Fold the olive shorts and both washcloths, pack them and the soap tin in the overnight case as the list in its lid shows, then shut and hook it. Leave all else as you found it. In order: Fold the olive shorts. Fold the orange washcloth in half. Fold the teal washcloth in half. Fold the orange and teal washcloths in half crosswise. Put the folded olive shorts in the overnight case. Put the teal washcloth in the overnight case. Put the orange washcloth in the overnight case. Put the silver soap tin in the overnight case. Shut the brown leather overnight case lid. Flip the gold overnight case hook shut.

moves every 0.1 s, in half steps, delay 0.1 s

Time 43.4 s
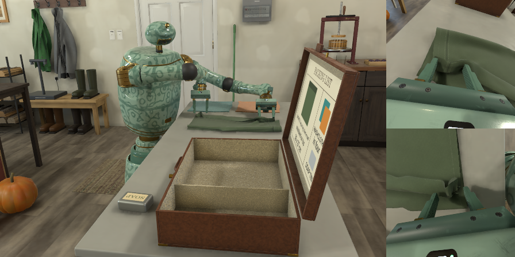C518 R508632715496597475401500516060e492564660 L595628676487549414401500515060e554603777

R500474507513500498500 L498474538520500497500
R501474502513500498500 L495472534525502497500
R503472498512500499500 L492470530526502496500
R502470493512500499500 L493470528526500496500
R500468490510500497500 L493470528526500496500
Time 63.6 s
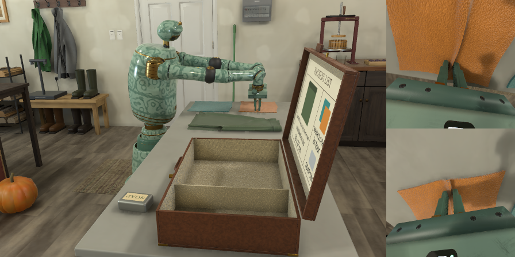C518 R594639737503600509402501520006e524579723 L603637784499600491402501520007e539577817

R510508500498500501497 L507508500501500502497
hold
hold
L507508500498500501500
L507508500498500501497
hold
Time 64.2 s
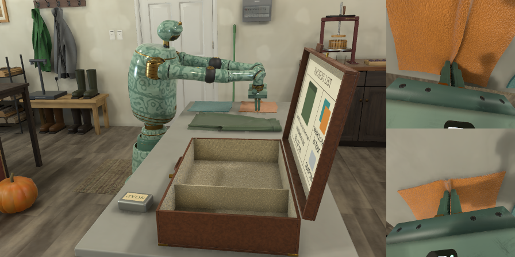C518 R594639737502600508402501520004e524579723 L603637784499600491402501520005e539577817

hold
R510498500500500500500 L508498501500500500500e507494517
R508484501500500497500 L510486500500500497500e519488546
R508468501499500496500 L507470502499500496500e521480559
R504454499498500494500 L503456500498500494500
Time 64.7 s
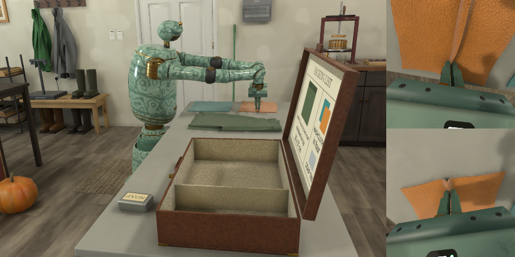C518 R595635737505600508402503520004e523578718 L604633784501600492402503520005e542575826

R504450502499500491500 L503450500497500492500
R506452501499500491500 L506452501497500492500
R510452500500500493500 L508454501499500491500
R513452501500500493500 L510452500499500491500
R514450499499500491500 L512452499497500490500
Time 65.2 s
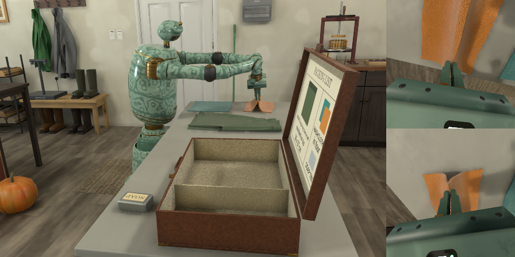C518 R596620737513599507403511520004e523573710 L605619784509599490403511519004e544568836

R517452500497500490500 L513452498497500490500
R520452500497500490500 L516452501497500490500
R520454500497500490500 L516454501499500491500
R519456499499500488500 L514458499499500491500
R516464498499500491500 L512464499499500491500
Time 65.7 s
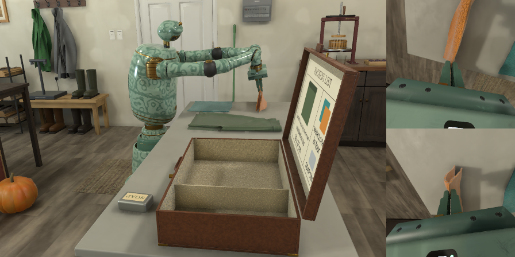C518 R599607736522597505404521519004e523567709 L607605783518598488404520519004e544561838

R514474499498500494500 L512472499500500493500
R512482503499500496500 L508484501499500496500
L506494501
hold
R506502501
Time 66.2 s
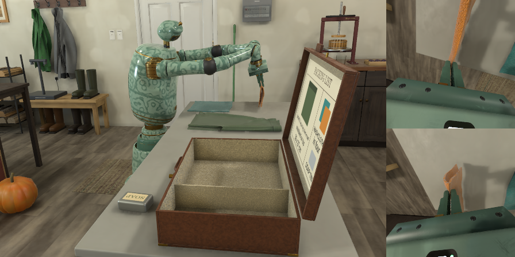C518 R600602736526597505405524519004e523565709 L608600783522597488405524519004e544558839

hold
hold
hold
R508504501
R512506503
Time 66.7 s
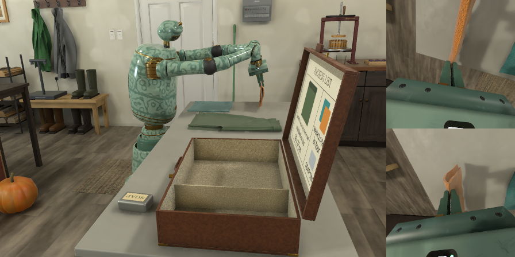C518 R600602736526597505405524519004e523565710 L608600783522597488405524519004e544559839

R512506503
R510504503
hold
hold
hold
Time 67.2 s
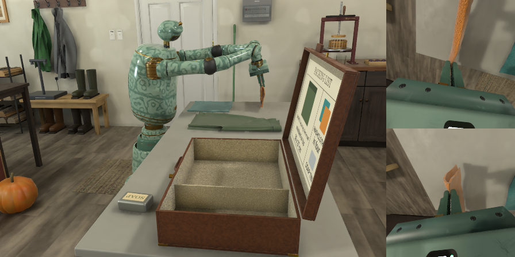C518 R601602736526597505405524519004e523564711 L608600783522597488405524519004e544559839

hold
hold
hold
hold
hold
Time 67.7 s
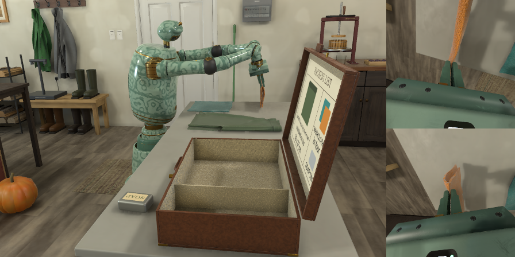C518 R601602736526597505405524519004e523564711 L608600783522597488405524519004e544559839

hold
hold
hold
hold
R502510503499498498500e492502466 L500510503499498498500
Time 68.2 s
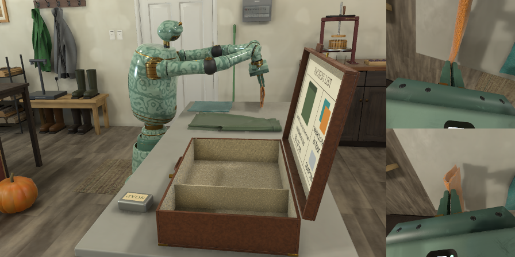C518 R601602736526597505405524519004e523565711 L608600783522597488405524519004e544559839

R498518504498496497500 L495520504498496497500
R491528504498494497500 L488528504496496495500
R484534505498494494500 L481532504496494495500
R479534505500496493500 L476534505498496494500
R476532505499498491500 L474532504499500491500
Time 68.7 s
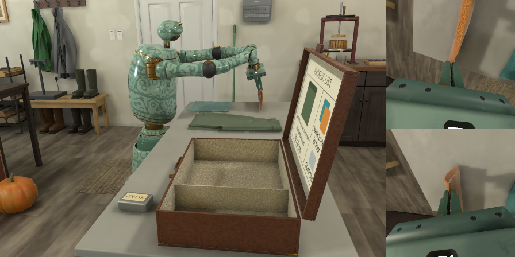C518 R597609737531595504406530515004e521569701 L604607784527595487405529515004e544563848

R475530506499500491500 L472530506497500490500
R473528507499500491500 L472528506496500491500
R472528506499500491500 L472530506497500492500
R474530504499500491500 L472530506499500491500e499518518
R475530506500500493500 L472528506499500491500
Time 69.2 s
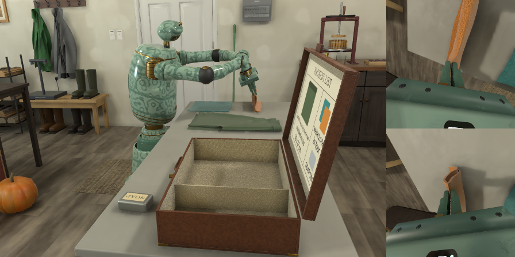C518 R589616738539592502409538515004e516575691 L596614785536592486409538514004e543568859

R473528507499500491500 L472528506499500491500
R473528507499498491500 L474530504499500491500
R475530506499498491500 L473532507499500491500
R475532506499500491500 L473530507499500491500
R475530506499500491500 L474530504499502491500
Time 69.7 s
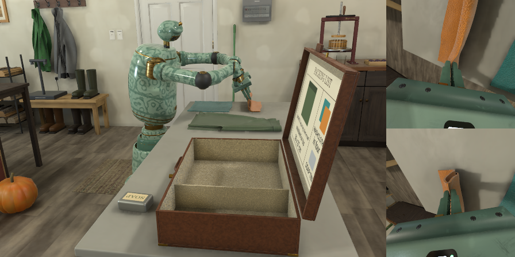C518 R581624740547588502412546514004e512580685 L587621786544588484412546513004e542573866

R475530506499500491500 L474530504499500491500
R475530506499500491500 L473532507499500491500
R475530506499500491500 L473530507499500491500
R475528506499500491500 L475528506499500491500
R475526506500500493500 L476528505497500492500
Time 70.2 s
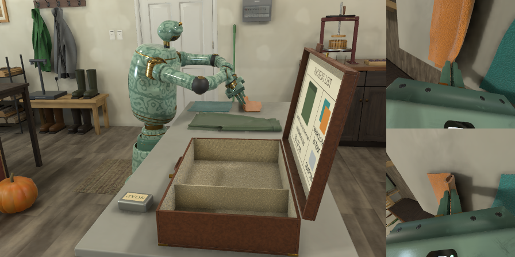C518 R573631741554584500417554513004e508586681 L580629788552584483417554513004e540578870

R481524504498500494500 L481524504498500494500e502492493
R486520505499500496500 L485520503499500496500e506486488
R491514504499500496500 L490514503500500497500
hold
hold
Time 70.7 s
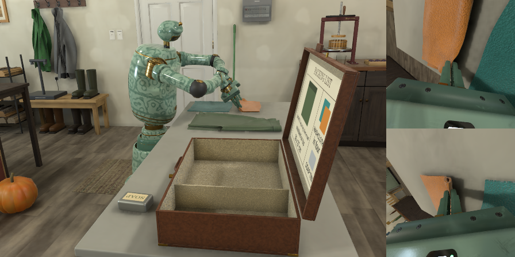C518 R569635741558582500419557512004e506589680 L576633788555582483419557513004e540578871

L502502503499500498500
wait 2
L503504500
hold
R501502502
R500504503 L501504502
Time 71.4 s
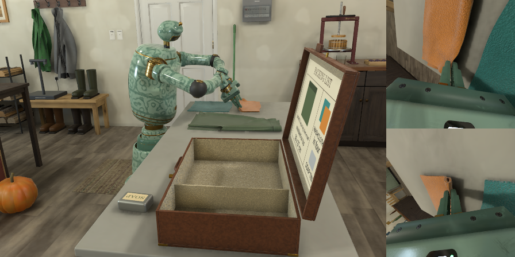C518 R569635741558582500419557512004e506589679 L576633788555582483419557512004e540578871

hold
L503504500
hold
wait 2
R501496502500500500540 L500498503500500500540
R497492502500500500540 L497492502501500502540
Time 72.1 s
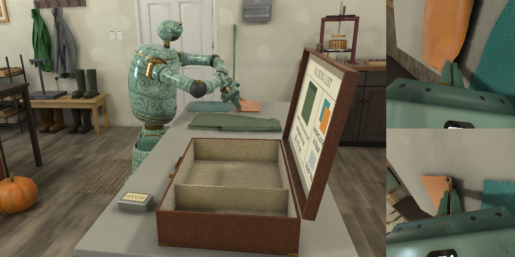C518 R569634741558582500419557512007e506589679 L575633788555582483419557512016e540578871

R488486504500500507539 L489488505502500506530
R476482508502502513500 L478484507502500513500
R459476512503502520500 L463478510503500520500
R445474516503500525500e497456482 L448474513504500526500
R436476517504500529500e495456484 L437478516504502529500
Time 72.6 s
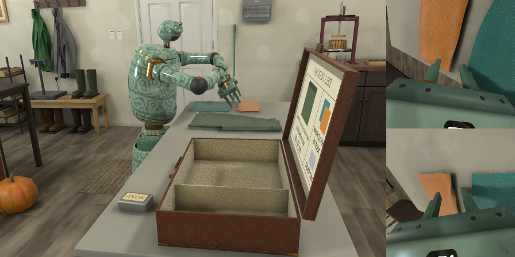C518 R560628744547588502412546514046e507582679 L566627790543589485412545514046e540573872

R429484518504500532500 L431486518505500531500
R424490521504500529500 L429490518505500531500
R419494522504500529500 L423494517504500529500
R418496520504500532500 L421496518504500529500
R418496520504500532500 L424496518507500530500
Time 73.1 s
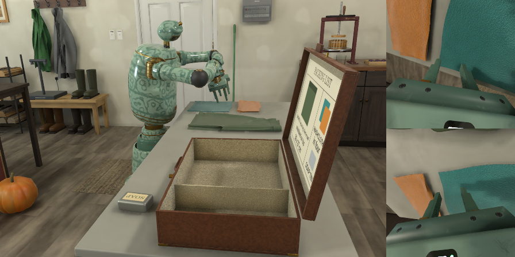C518 R538625748521598505403520516046e508574679 L546623794518598488403520515046e539570875

R425496520503500528500 L430496516506500528500
R437496516505500524500 L438496513503500525500
R452498513504500519500 L454500511503500518500
R468500511501500514500 L469500508502500513500
R485502506
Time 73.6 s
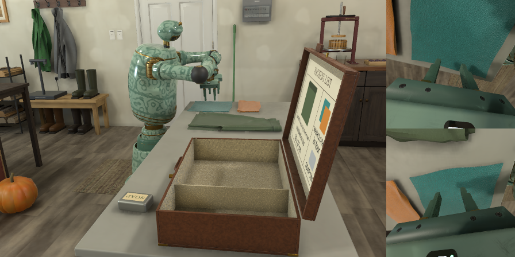C518 R522623752503600508401501516046e509570679 L531622797500600492401501516046e538571876

L498502504
hold
hold
R501520502501502502500 L502522503500502500500
R499536498501504502500 L501540504500504500500
R500544497 L501548504498504501500
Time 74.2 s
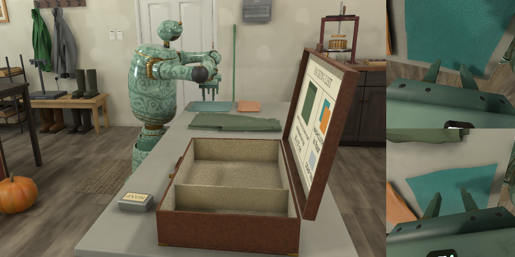C518 R521626752501600509401500517046e508573679 L530625798498600492401500517046e538573876

R502542499500502500500 L502546503
R501542502500502500500 L502546503500502500500
R501542502 L502544503
R503532500 L501534502
R503522500 L501522502
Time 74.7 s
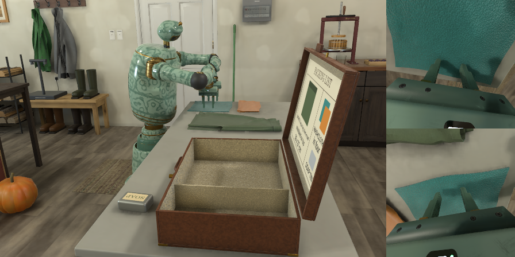C518 R521637751501600509402499519046e507580678 L530636798498600492402500519046e537579876

R501516502 L502516503
R502514503e484518485 L504514502
L502514503
L502514503
R502510503
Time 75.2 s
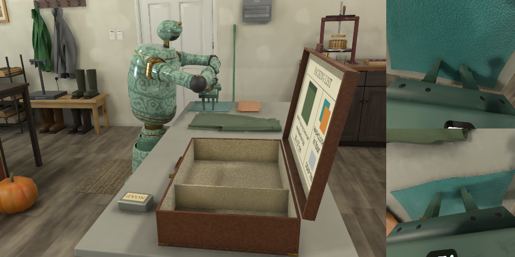C518 R521639751502600508402500519046e506582678 L530638798499600491402500519046e537579877

hold
R502510503501500502491 L502514503498500501491
R502508503 L502512503
R502506503500500500491 L502508503501500502491
R503506500500500500491
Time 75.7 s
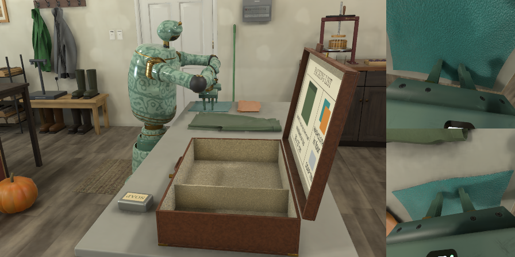C518 R521639751502600509402500519033e506582678 L530638798499600491402500519029e537579877

R503506500500500500491 L504510502501500502491
R502508503501500502491
R502508503501500502491 L502508503500500500491
R504506502500502500491
R503506500500500500493 L501510502500500503495
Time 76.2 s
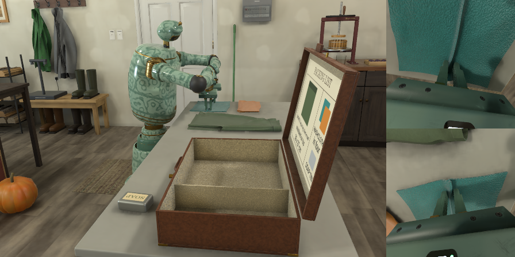C518 R521639751502600509402500519012e506582678 L530638798499600491402501519013e537579877

R501508502500500500495
R502508503498500501496 L502508503500500500497
hold
R504506502501500502497
hold
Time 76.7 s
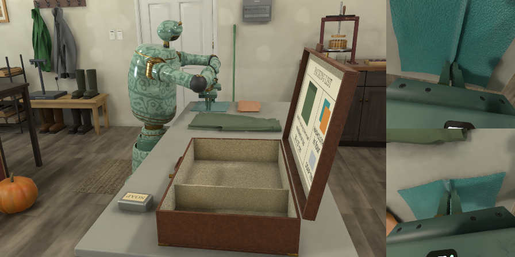C518 R521639751501600509402500519004e506582678 L530637798499600491402501519006e537579877

L504510502501498502497
hold
hold
R503496500 L502498503500500503500
R501484502500500503500 L502486503
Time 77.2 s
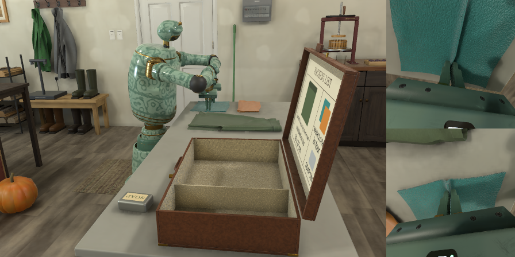C518 R521638751501600509402500519004e506582678 L530637798498600491402500519005e537579877

R500466503499500506500 L502470503501500504500
R500454503500500507500 L500454503502500506500
R498450501500500507500 L498448504502500506500
R497450500500500507500 L497450502500500507500
R496450501500500507500 L497452502501500509500
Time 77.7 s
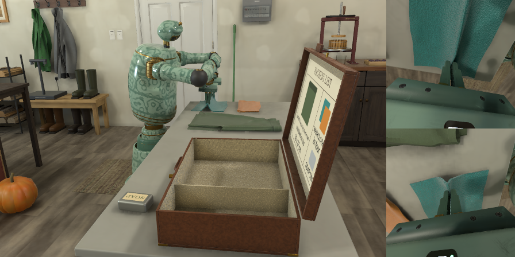C518 R520626751497599510402495519004e508572678 L529625798494599492402495519005e538572877

R494452502500500507500 L495450504501500509500
R492454503500500507500 L491452504501500509500
R491452504500500510500 L488452507501500509500
R490452503500500510500 L486452505501500509500
R487452502501498509500 L486454505501500509500
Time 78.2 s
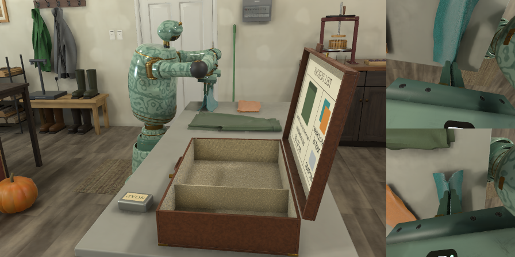C518 R517612752490599511403488519004e508561678 L525611799486599493402488518005e538565877

R487458502500500507500 L486458505503500508500
R490464503500500507500 L489464505502500506500
R495474504500500507500 L494474505501500504500
R497484502499500506500 L495484504501500504500
R500492500
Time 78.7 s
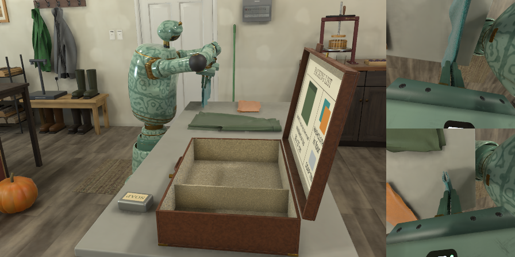C518 R514602752485598512403483519004e507554678 L522601799482598494403483518005e538561876

L502500503
hold
hold
hold
hold
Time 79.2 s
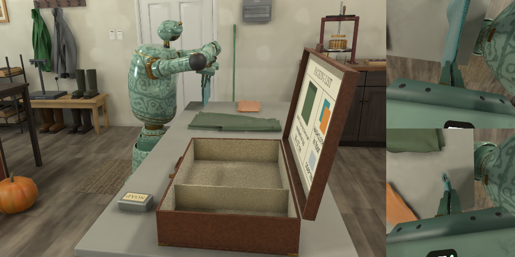C518 R514602752485598512403483519004e507554678 L522601799482598494403483518005e538561876

hold
hold
hold
hold
hold
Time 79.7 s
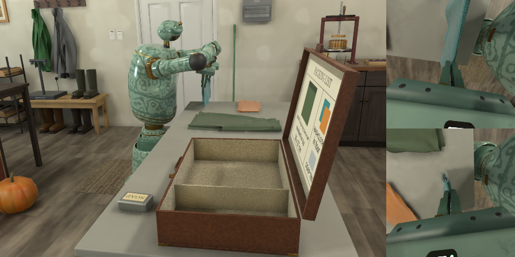C518 R514602752485598512403483519004e507554678 L522601799482598494403483518005e538561876

hold
hold
R507510500500498503500 L507510500501500504500
R513518498500496507500 L512520499502498506500
R519526496503496510500 L518528497504496509500
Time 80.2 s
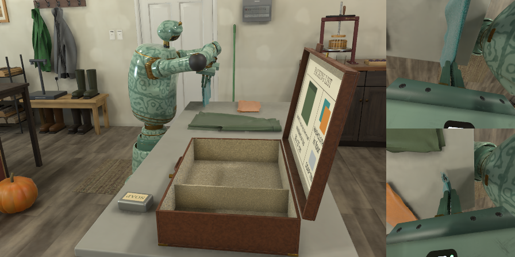C518 R515603752482598512403480517004e507556679 L523602799479598494403481518005e538562876

R522532493503496510500e493540483 L524534495504494512500
R527534493503498510500 L526534496503496510500
R531530495501498512500 L529532496501500509500
R532528496500498510500 L532532496501500509500
R534528495501500509500 L535532497501500509500
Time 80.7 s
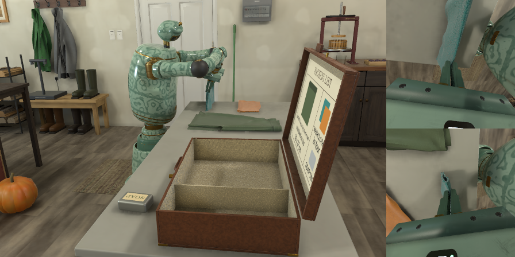C518 R522611750472595513406470514004e509564679 L529610797470595496405471515005e539566873

R534530495501500509500 L535530497503500510500
R534528495500500510500 L532530496503500510500
R532528496500500510500 L532532496501500509500
R532528496501500509500 L533532498501500509500
R532530496501500509500 L533532498501500509500
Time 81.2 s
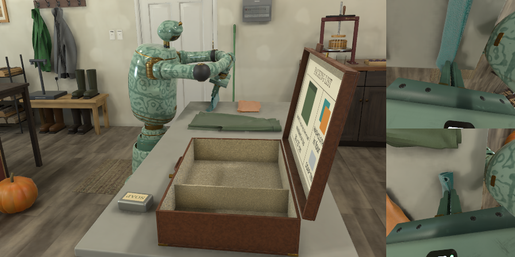C518 R530618749464592515409462514004e511569683 L537617795461592497409462514004e541569869

R534530495501500509500 L532530496501500509500
R532532496500500507500 L532532499501500509500
R532530496500500507500 L532532499500500507500
R533530498501500509500 L532532499500500507500
R533530498500500510500 L530532498503500508500
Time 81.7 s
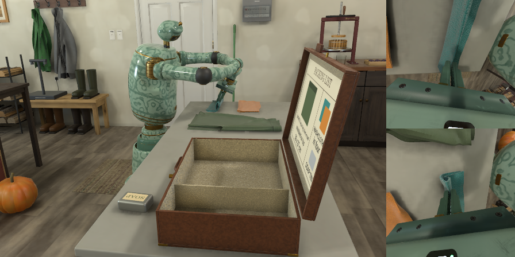C518 R538626747457589517412454513004e514574688 L545625794454589498412455514004e542572863

R532530496499500508500 L533532498503500508500
R532530496500500507500 L532532499501500509500
R530528498500500507500 L529528499500500507500
R526524498500500507500 L526524498501500504500
R520520497 L519520499502500503500
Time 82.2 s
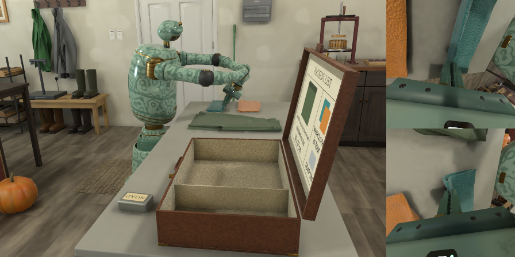C518 R545633746450585517416448513004e517578695 L553631793448585499415448513004e544575855

R516514498500500503500 L513516501502500503500
R510508500
hold
L504502502
hold
hold
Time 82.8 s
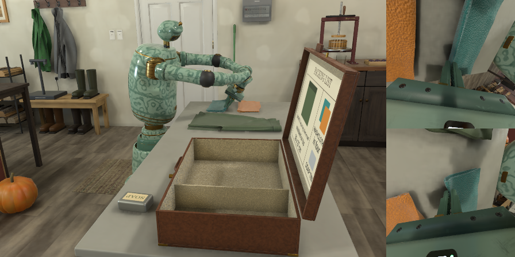C518 R547634746449584517416447513004e518579697 L554633793447585499416447513004e544575853

R506498501500500500540 L504500502500502500540
R507492500500500500540 L508494501500500500540
R508486501496504495540 L514488499502496496540
R510480503493510490516 L522482496503490490523
R512472503489516485500 L532476494504486482500
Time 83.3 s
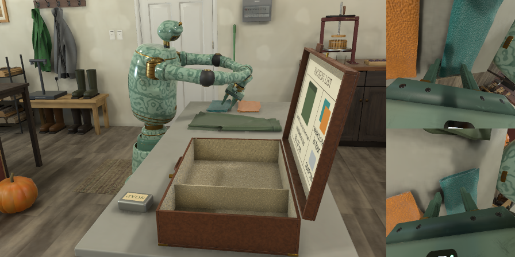C518 R548632746452586517415450516060e518577695 L556631792449586499415449510059e544573853

R514468505487520482500 L540472493505480476500
R510472510485524483500 L537476490507476480500
R505478514486528488500 L534482485508472484500
R499488518490530493500 L527490480506470488500
R494496522491532494500 L523496478506468491500
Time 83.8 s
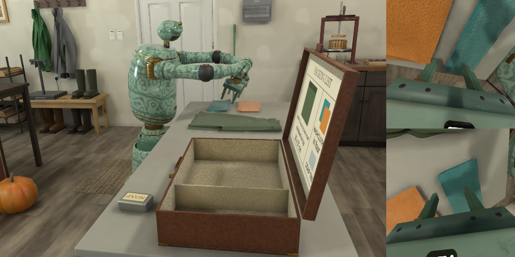C518 R549624748468594515415465540060e516569692 L565624789465594496407465488060e544569852

R491498524492534496500 L521498477507468492500
R491498524492534496500 L522498476507466492500
R491498524492532496500 L521498475507466492500
R491498524492532496500 L521500477507468492500
R491500524492534496500 L521498477507468492500e500504473
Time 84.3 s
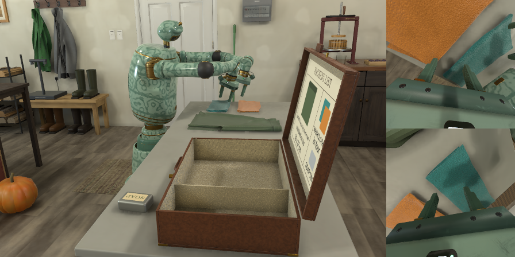C518 R546623754477596516431473567060e516565691 L570623782473596493414473457060e544569847

R492500523490534497500 L521498477507468492500
R492498523490532497500 L521498477507466492500
R492496523491532494500 L521498477506468491500
R489498523491532494500 L521498477506468491500
R491498524492532496500 L521498477507468492500
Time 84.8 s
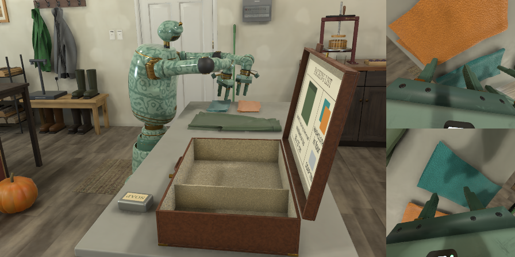C518 R543622760487598513455483587060e517559693 L575621776483598492430482431060e544569841

R491500524492534496500 L522498479507466492500
R491500521492534496500 L521498477507466492500
R489498523490532497500 L521498477507468492500
R491498521490532497500 L522498479506468491500
R491498521491532494500 L520498480506468491500
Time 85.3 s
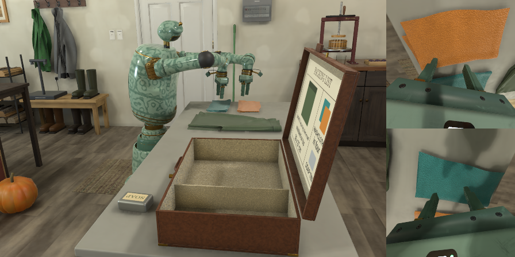C518 R539621766494600508484492598060e518552699 L580620769491600495454492411060e543568832

R491498521491532494500 L520498480507468492500
R490498520492530496500 L517498480505470494500
R493500518493526498500 L515498484505474494500
R496500515496518498500 L515500489504482495500
R497500510496512498500 L510500493502488496500
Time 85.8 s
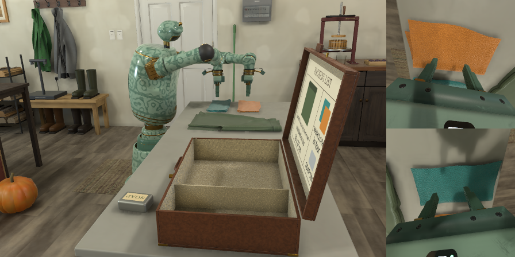C518 R536620771499600501511499599060e518545707 L585619764498600499480499402060e541567822

R499502506497506500500 L505502496
R502502503 L503502500500498500500
hold
L503504500500500500500
R504504502
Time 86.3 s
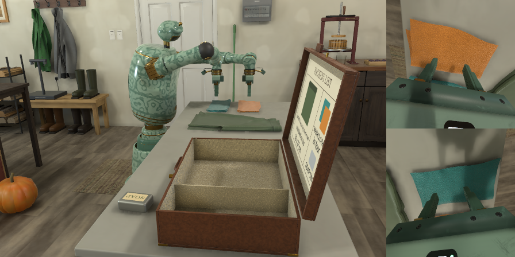C518 R536620772500600500515500599060e518544708 L585618763499600500484500401060e541567821

R508514507500502500500 L499514498
R513528511500504500500 L495528496500502500500
R519542513500506500500 L492544493
R523552515500508500500 L490554490500502500500
R519554513500506500500 L491554491
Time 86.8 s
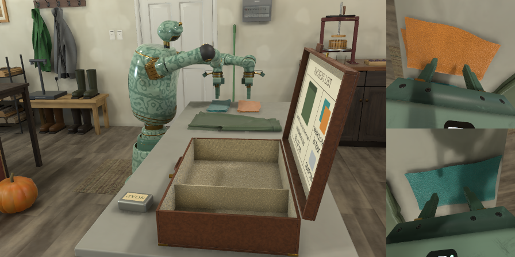C518 R538626774500600500519500598060e521549711 L584625762500600500483500401060e540571820

R511548509 L495548496
R506536505 L500536500
R505528504 L501528502
R502522503 L501522502
R501520502 L501520502
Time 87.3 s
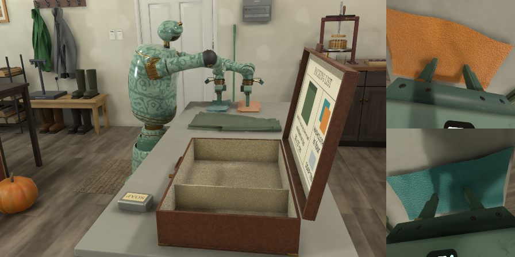C518 R540636775500600500521500598060e522555713 L583635761500600500483500401060e540576820

R503516500 L504516502
R504514502500502500500e497510480 L504514502
R504514502 L504514502
hold
hold
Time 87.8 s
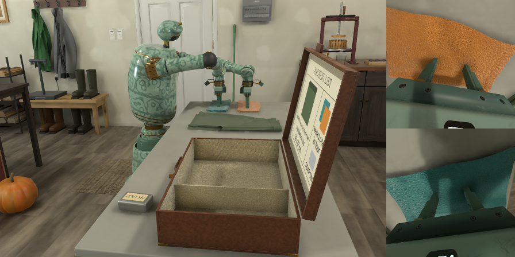C518 R540638775500600500521500598060e523557713 L583637761500600500483500401060e539577819

R503510500501500502491 L504510502500500500491
R503508500
R504508502498500501491
R504508502498500501491
R504508502500500500491
